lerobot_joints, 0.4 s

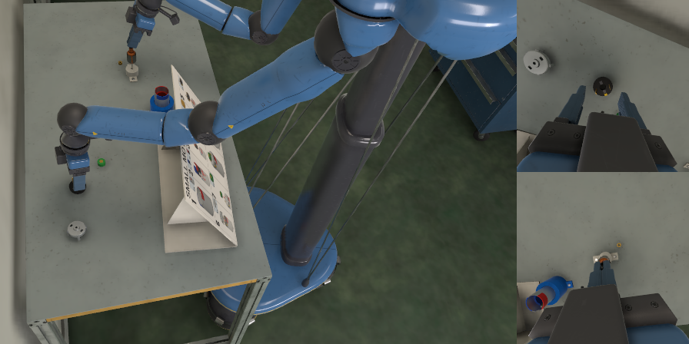R joints 14 8 97 10 -87 -29, 545 -295 134, 33 9 -94, 26 -96 0, 4. L joints -7 31 51 -3 -77 31, 629 164 62, 11 4 -99, 39 -92 0, 62. Torso joints 842. Base. Camera 328 896 1198, -13 -57 -81, -99 0 16
{"right_j1.pos": 14.3, "right_j2.pos": 7.8, "right_j3.pos": 96.6, "right_j4.pos": 9.7, "right_j5.pos": -86.6, "right_j6.pos": -28.7, "right_grip.pos": 4, "left_j1.pos": -6.7, "left_j2.pos": 31.0, "left_j3.pos": 51.4, "left_j4.pos": -3.3, "left_j5.pos": -76.5, "left_j6.pos": 30.5, "left_grip.pos": 66, "t1.pos": 841.6, "forward.pos": 0.0, "left.pos": 0.0, "turn_left.pos": 0.0}

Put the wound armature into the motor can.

{"right_j1.pos": 10.9, "right_j2.pos": 6.0, "right_j3.pos": 111.8, "right_j4.pos": 11.3, "right_j5.pos": -100.7, "right_j6.pos": -30.8, "right_grip.pos": 0, "left_j1.pos": -6.6, "left_j2.pos": 30.9, "left_j3.pos": 51.6, "left_j4.pos": -3.3, "left_j5.pos": -76.6, "left_j6.pos": 30.5, "left_grip.pos": 66, "t1.pos": 841.7, "forward.pos": 0.1, "left.pos": 0.0, "turn_left.pos": 0.0}
